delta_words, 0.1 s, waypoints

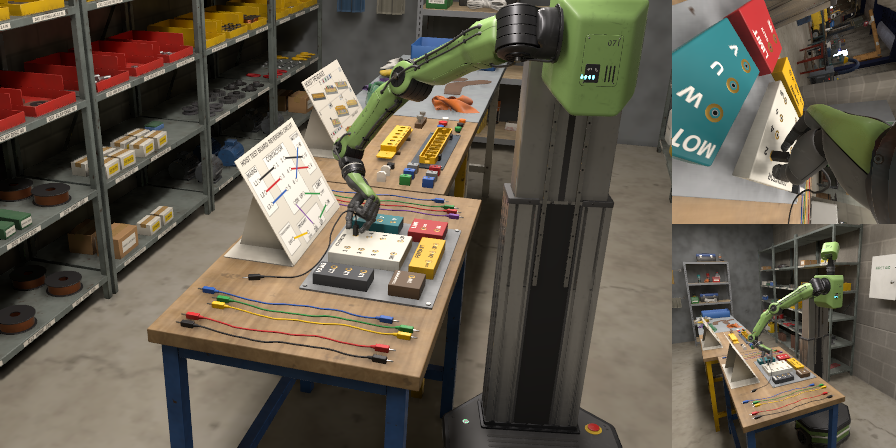R 63 817 1882, -37 77 -53, 83 1 -56, 13, tips 14 28 125, 15 68 125, 7 43 69, -10 40 64. Base. Camera 1676, 0 40 92, 100 -1 0

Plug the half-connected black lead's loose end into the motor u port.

R right 2 up 2 away 2 tipaway 0 open 1t500500500i500500501m500500502r500500502 B500500500
